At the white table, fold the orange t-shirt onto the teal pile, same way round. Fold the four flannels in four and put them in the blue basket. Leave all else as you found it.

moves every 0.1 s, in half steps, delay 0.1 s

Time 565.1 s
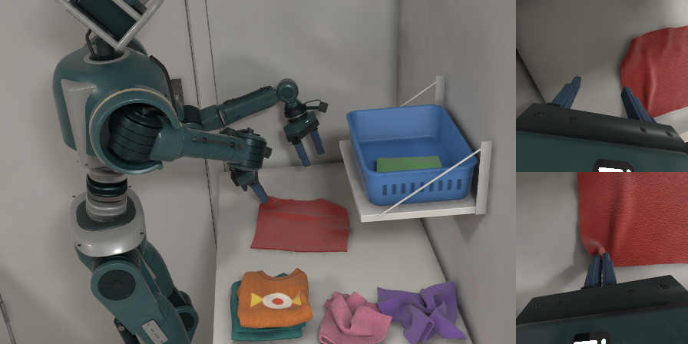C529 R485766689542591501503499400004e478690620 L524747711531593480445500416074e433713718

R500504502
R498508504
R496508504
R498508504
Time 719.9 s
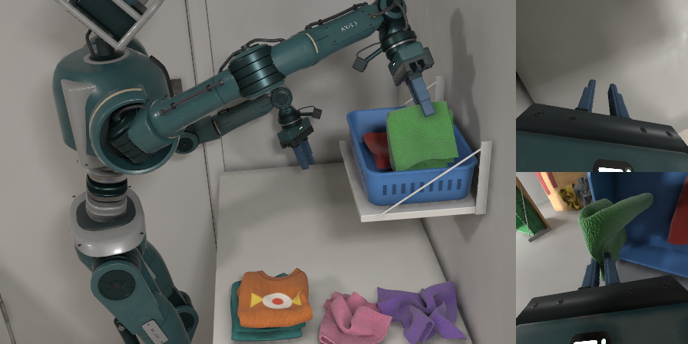C529 R569648559528578444497559581010e490616552 L519749706531593479445500417024e430719710

hold
hold
hold
hold
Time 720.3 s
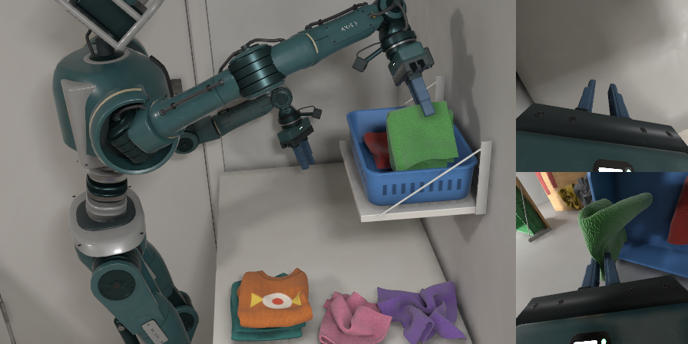C529 R569648559528578444497559581010e490616552 L519749706531593479445500417024e430719710

hold
hold
hold
hold
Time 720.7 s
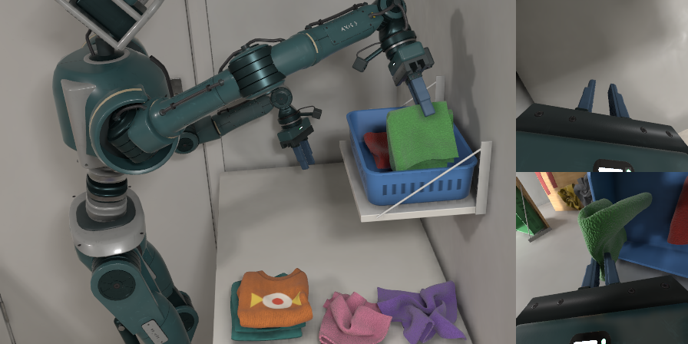C529 R569648559528578444497559581010e490616552 L519749706531593479445500417024e430719710

hold
R498490498
R499478492502500500500
R498468480504502500500
R497466468
R496478457504502500500
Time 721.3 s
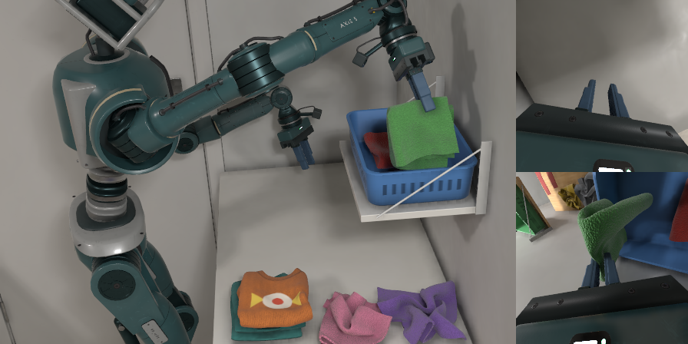C529 R569644556527579445498557582010e489615552 L519749706531593479445500417024e430719710

R496496449504502502500
R499510448
R500520456502502502500
R500534476500502504500
